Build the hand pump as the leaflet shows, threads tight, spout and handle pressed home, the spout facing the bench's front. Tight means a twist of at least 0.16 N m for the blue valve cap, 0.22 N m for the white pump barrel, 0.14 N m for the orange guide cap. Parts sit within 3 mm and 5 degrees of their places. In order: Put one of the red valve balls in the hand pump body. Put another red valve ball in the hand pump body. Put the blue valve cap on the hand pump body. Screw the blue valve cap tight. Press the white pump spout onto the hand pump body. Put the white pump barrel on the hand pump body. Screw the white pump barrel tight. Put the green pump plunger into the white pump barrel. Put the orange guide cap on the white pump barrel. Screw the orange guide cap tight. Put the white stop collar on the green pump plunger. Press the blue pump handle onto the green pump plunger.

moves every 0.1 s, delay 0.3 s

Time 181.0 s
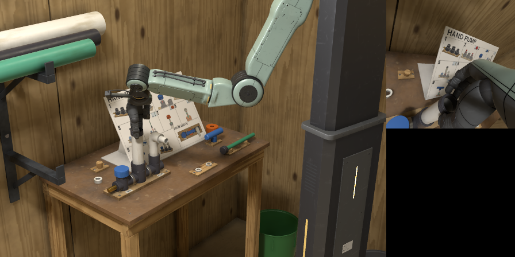C524 R449704717501600500487500599045t519523649i531587650m507587650r487551568e541657690

R500500500500466501500r500499507
R500500500500468500500r500499506
R500500500500469500500r500499505
R500500500499470501500
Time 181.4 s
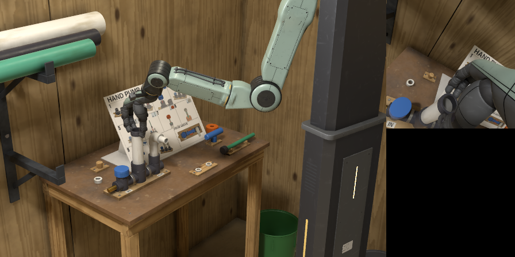C524 R450704717500600500435500576046t519523649i531588650m508588650r487550574e556663692

R500500500499470501500
R500500500500470500500
R500500500500471500500
R500500500499471500500
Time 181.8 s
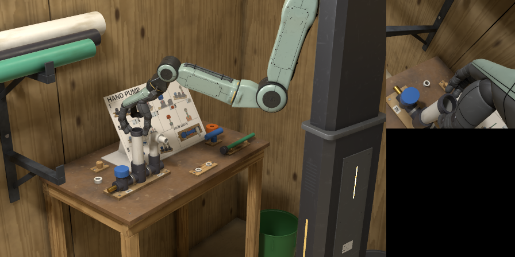C524 R450704717500600500407500537046t519523649i531589650m508588650r487549579e562664694

R500501500499470500500
R500500501499469500500
R500500501500468500500
R500500500500466500500
